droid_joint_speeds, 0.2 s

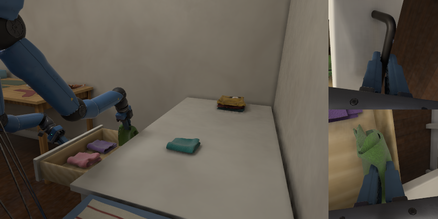R joints -25 33 63 1 -72 89, 655 61 821, 36 19 -92, 82 41 40, 12. L joints 40 -9 87 50 -94 -17, 377 243 714, 35 -70 -62, -28 56 -78, 12. Torso joints 651. Base. Camera -40 -989 1287, 65 70 -28, 74 -68 2

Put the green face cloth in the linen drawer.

[0.00, -0.48, 0.57, 0.00, -0.09, 0.00, 0.93, 0.00, -0.01, 0.01, 0.00, 0.00, 0.00, 1.00, 0.000, 0.000, 0.000, 0.00]
